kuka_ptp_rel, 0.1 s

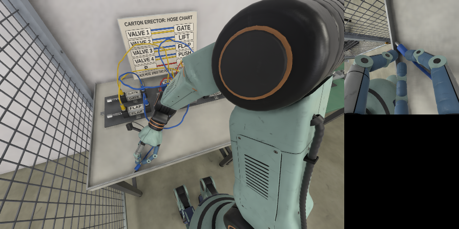R joints -18 14 122 46 62 36, 243 263 38, -45 57 -69, 43 -54 -73, 15, tips 0 -16 147, 13 8 146, -13 8 147. Torso joints 161. Base. Head -17 53. Camera 52 188 553, 58 -18 -80, -29 -96 0

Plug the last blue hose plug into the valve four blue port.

PTP_REL {A1 -0.56, A2 0.33, A3 0.03, A4 0.05, A5 -0.28, A6 -0.15}
